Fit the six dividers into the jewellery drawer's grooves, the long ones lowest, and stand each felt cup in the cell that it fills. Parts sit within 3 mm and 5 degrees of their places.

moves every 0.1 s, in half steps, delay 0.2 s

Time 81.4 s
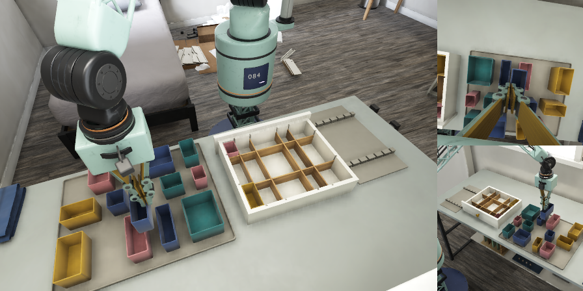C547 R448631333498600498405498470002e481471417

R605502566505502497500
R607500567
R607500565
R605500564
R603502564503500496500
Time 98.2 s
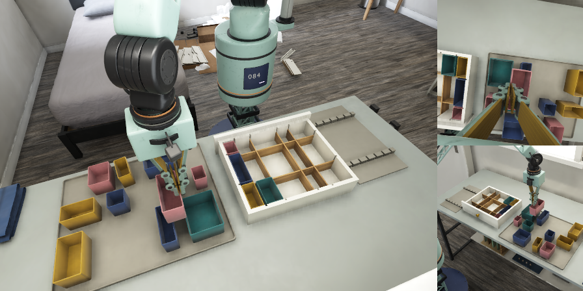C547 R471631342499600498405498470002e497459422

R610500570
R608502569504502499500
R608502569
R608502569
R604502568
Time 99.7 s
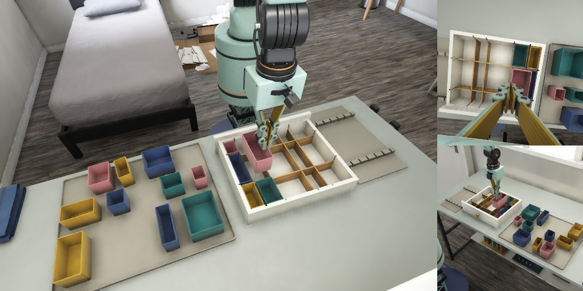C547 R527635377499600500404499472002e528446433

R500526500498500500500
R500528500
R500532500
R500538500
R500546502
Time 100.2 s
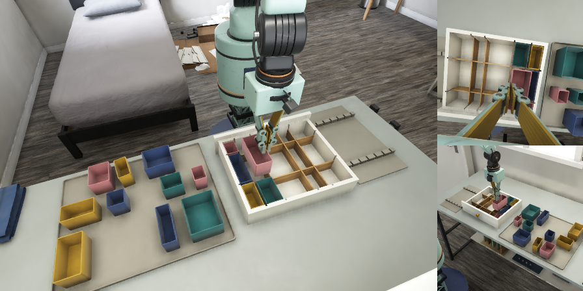C547 R527640377499600499404499472002e528449429

R500552500
R500550500
R500540500
R502528500
R500518498500500500510
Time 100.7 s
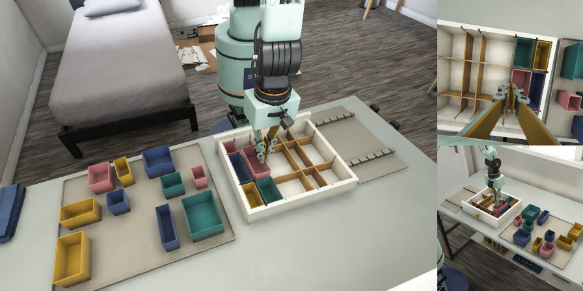C547 R527652377499600500404499472002e528458420

R500508500500500500507
hold
hold
R500500500
hold
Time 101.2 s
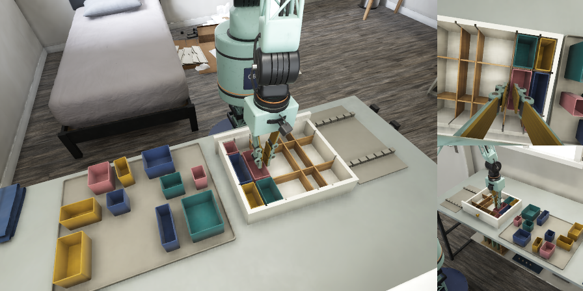C547 R527657377499600499404499472013e528461416

hold
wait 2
R500486500
R498468500
R483444503
R462434506
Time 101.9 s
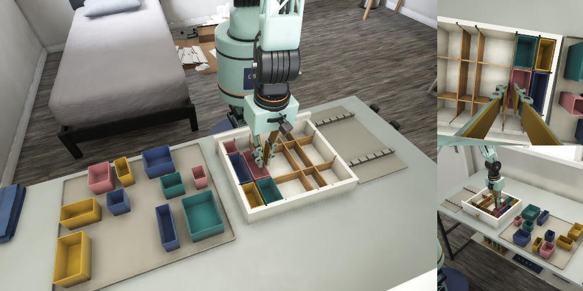C547 R527654377499600499404499472013e528458419

R426446513
R394470517
R378490520
R377498522502498500500
R378502520
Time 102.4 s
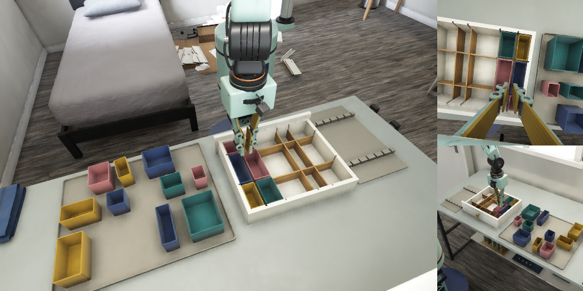C547 R509642380500600499404500471013e517450428

R377502522502498502500
R377502522
R378502520
R378504520
R383504523503498505500
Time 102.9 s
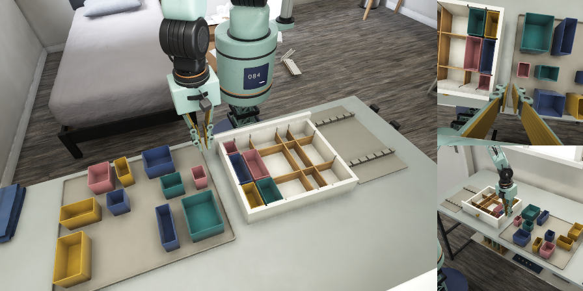C547 R473642386502600499405502470013e490451434

R400510518
R424518513
R454522507
R479524504
R493514503
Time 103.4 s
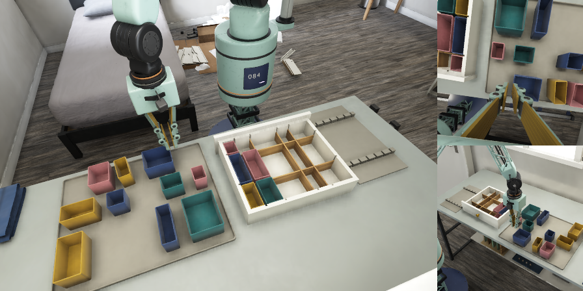C547 R449645390502600500405502469013e474455436

R498506502
R500502500500500502500
R500502500
hold
hold
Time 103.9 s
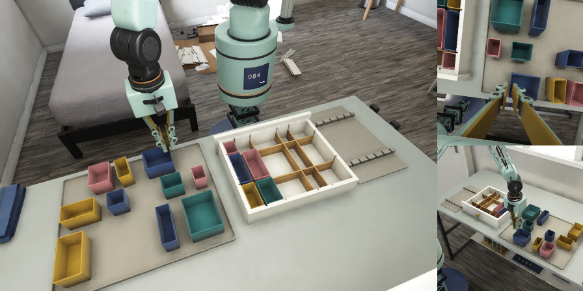C547 R449647390500600500405500469013e474456435

R500510500
R500522500
R498536500
R500540500
R500536500
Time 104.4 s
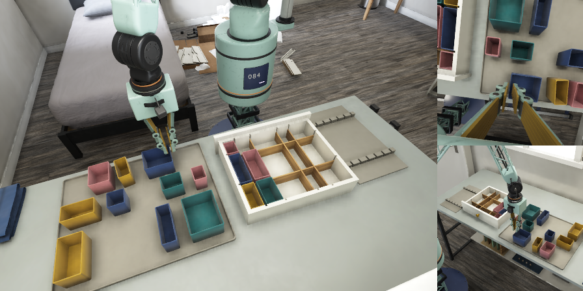C547 R448652390500600500405500469013e472459432

R500524500
R500510500
hold
hold
R500500500500500500487
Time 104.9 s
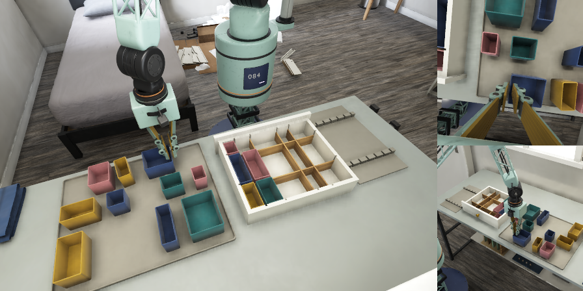C547 R448657390500600500405500469013e470463429

R500500500
hold
hold
hold
hold
hold
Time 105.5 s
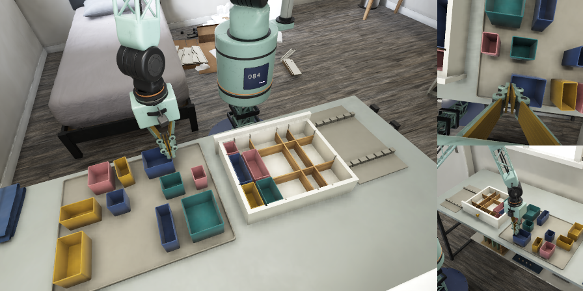C547 R448657390500600500405500469002e470463429

hold
R500486500
R500466500
R500432500
R506408499
R535402491
R565416481
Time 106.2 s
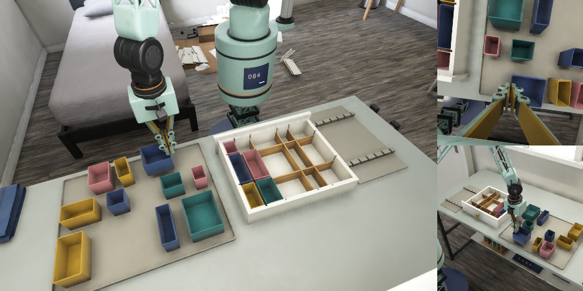C547 R449647390500600500405500469002e475454437

R596446471502500500500
R615474466
R626494465500500498500
R625500466
R623500466499500496500
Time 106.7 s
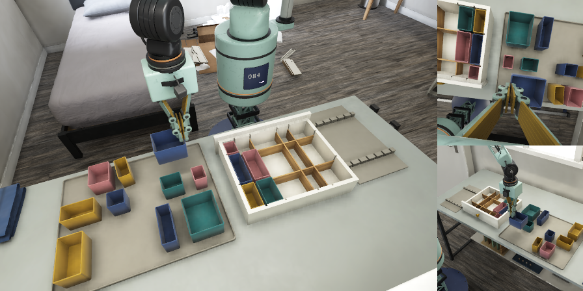C547 R467631385498600500405498469002e492445441

R624502464499502496500
R626502465
R626502465
R624500464498500498500
R624502464
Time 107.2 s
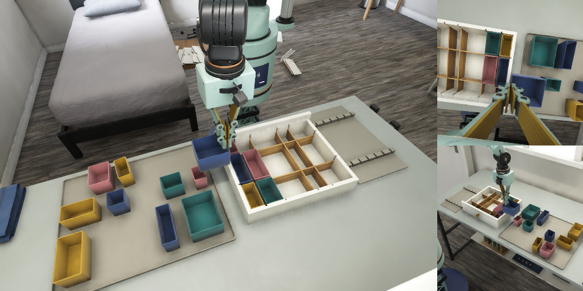C547 R501631375497600501404498471002e513445435

R626502465499502496500
R626502465
R623502466
R619504465
R604508470
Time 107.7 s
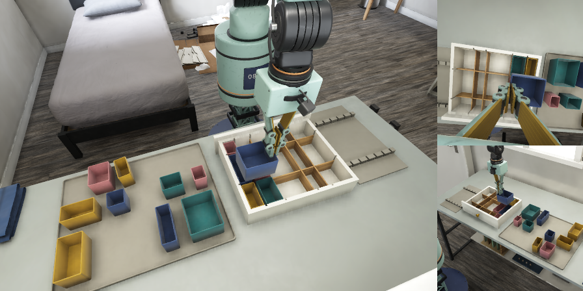C547 R534631366497600500404497472002e533448431

R582512478498500498500
R552516486
R528518492
R511514494
hold
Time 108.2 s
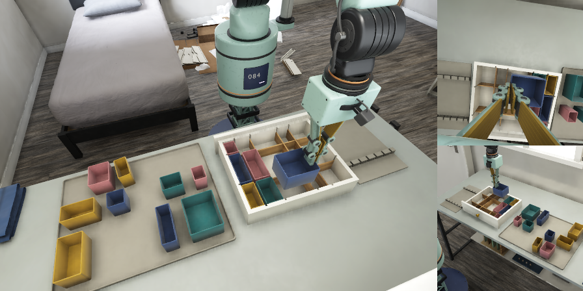C547 R558633359496600500404496472002e548453427

hold
R500508502
R502518502
R502526500498500500500
R500528500
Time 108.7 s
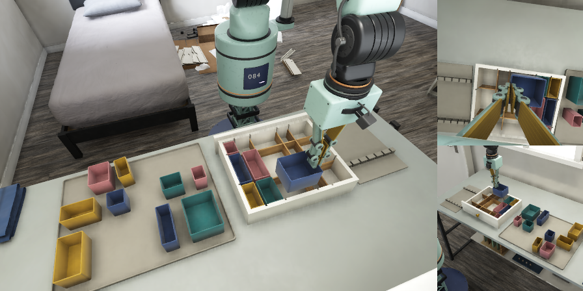C547 R559635358498600500404498472002e548454425

R500532500
R500540500
R500548502
R500552500
R500548500
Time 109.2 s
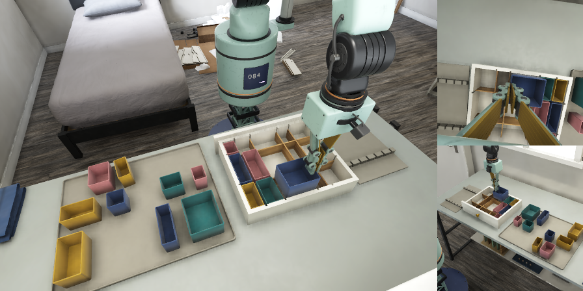C547 R559644358498600499404498472002e549459420

R500540500
R500528502
R500520500500500500510
R500508500500500500507
hold
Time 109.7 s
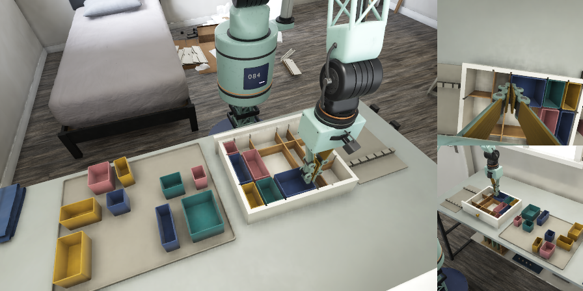C547 R559656359498600499404498472002e551467412

hold
hold
hold
hold
hold
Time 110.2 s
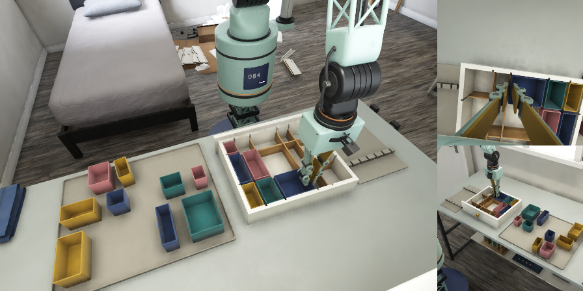C547 R559657358498600499404498472013e551467412

R500484500
R496466499
R477442493
R452432484
R415448476
R388474467502498498500
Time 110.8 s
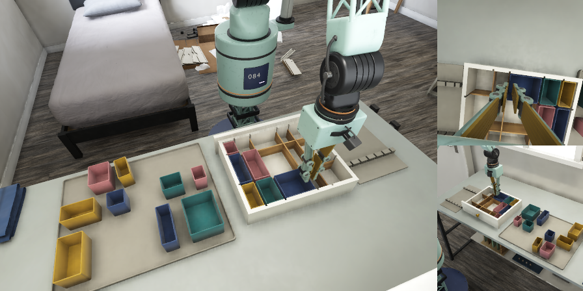C547 R557650358498600499404498472013e549462416

R373494462
R373498462
R373502462500498502500
R373504462500498502500
R373502462500498502500
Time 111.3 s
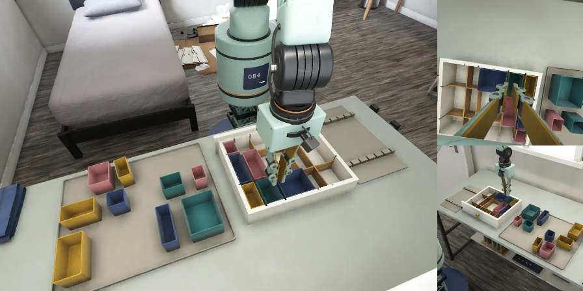C547 R525642349500600500404500471013e524461416

R377504464
R394510470
R415516474
R448520483
R475526493
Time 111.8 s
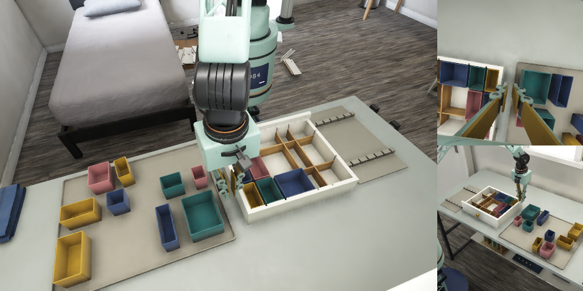C547 R496643340502600501405502469013e508466413

R494516499
hold
R500500500
hold
hold
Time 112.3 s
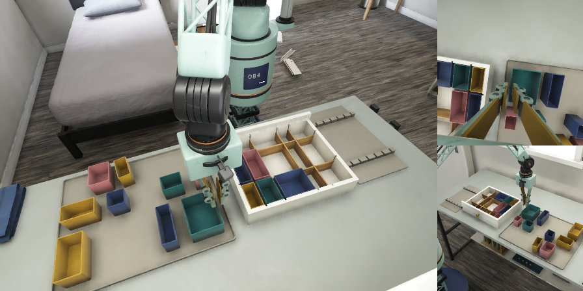C547 R489647338500600500405500469013e504470410

hold
R500510500
R500522500
R500536498
R500542500
R500536500
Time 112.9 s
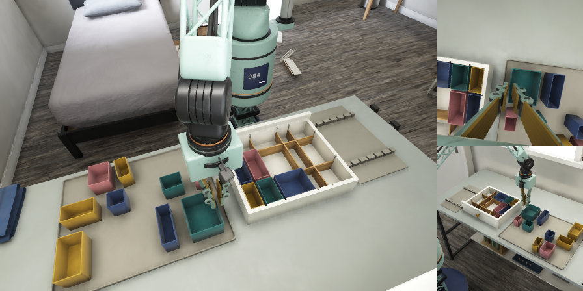C547 R489649338500600500405500469013e504471409

R500524500
hold
hold
R500498500
R500500500500500500487
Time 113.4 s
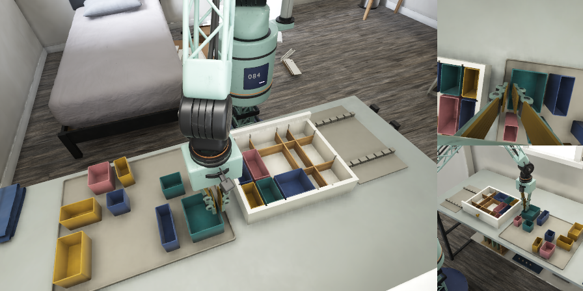C547 R489657338500600500405500469013e503476405

hold
hold
hold
hold
hold
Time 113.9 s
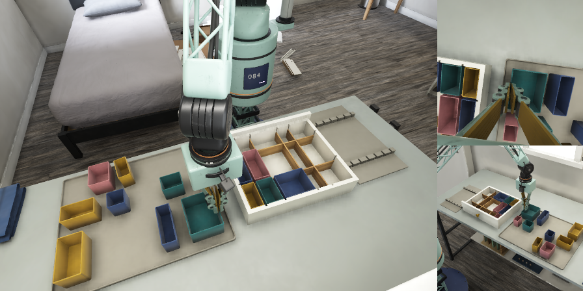C547 R489657338500600500405500469002e503476405

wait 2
R500484500
R500464500
R500428502
R505406505
R532400523
R563416543
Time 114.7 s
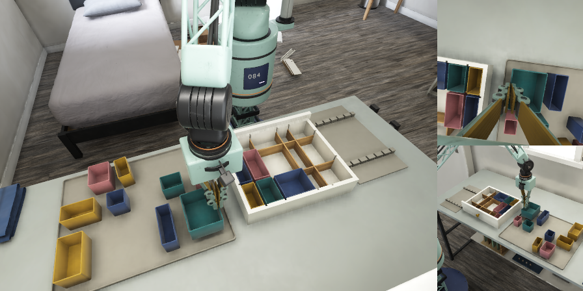C547 R489649338500600500405499469002e504471409

R589448565
R599476575502502500500
R604496579
R606500579
R608502579504502499500
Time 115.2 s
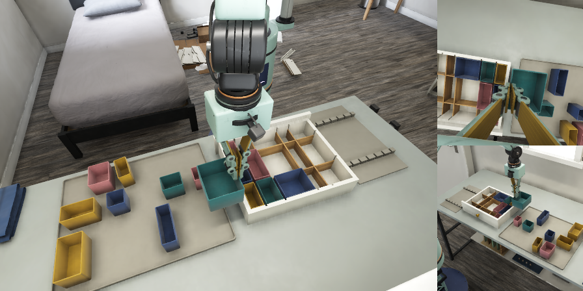C547 R509631353498600498405498470002e519451427

R606502579
R606502579
R602502578503502496500
R588508567
R571512553
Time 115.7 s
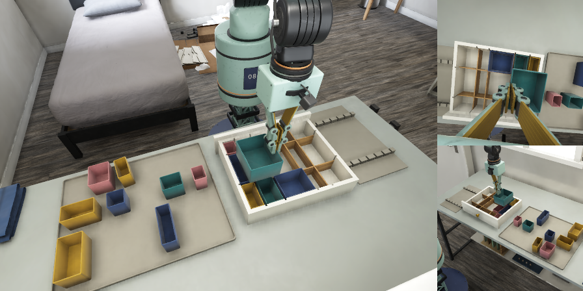C547 R538631374497600498404496471002e537444436

R546518536
R525518519
R509512508
hold
R500500500
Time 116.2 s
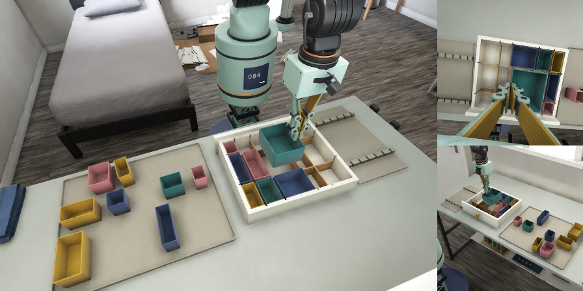C547 R551634384497600499404497472002e544444437

hold
R500502500
R500510500
R502518502
R502524500
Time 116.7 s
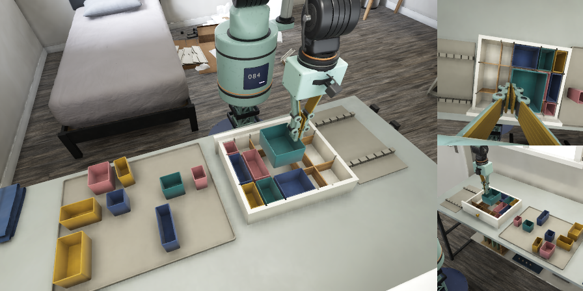C547 R552635384499600499404498472002e544445436

R500526500
R498534500
R500540500
R500546500
R500552500
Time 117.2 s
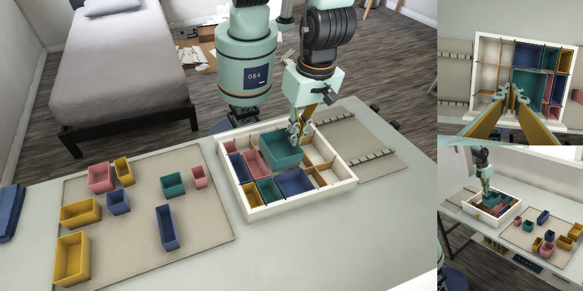C547 R552643384498600500404498472002e545450429

R500550500
R500540500
R500528502
R500518500500500500510
R500508500500500500507
